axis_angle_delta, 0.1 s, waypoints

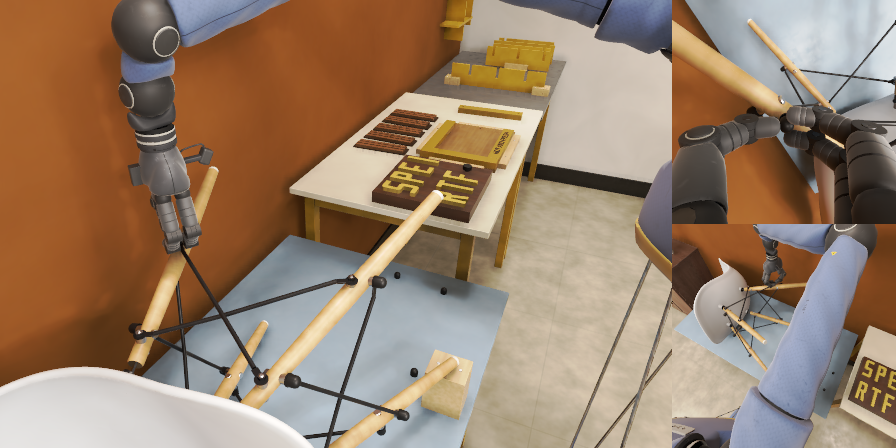R 916 -253 395, 0 0 -100, -47 88 0, 4, tips 0 -15 158, 15 12 159, -15 11 161. Base. Camera 686 528 889, -5 -86 -51, -100 6 0

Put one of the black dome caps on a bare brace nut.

position: 0.0 0.0 -0.2; rotation: -0.07 -1.00 0.01 0.2; gripper: 0.0; thumb: 0.0 0.2 -0.1; index: 0.0 0.0 0.0; middle: 0.0 -0.1 -0.1
base: 0.0 0.0 0.0
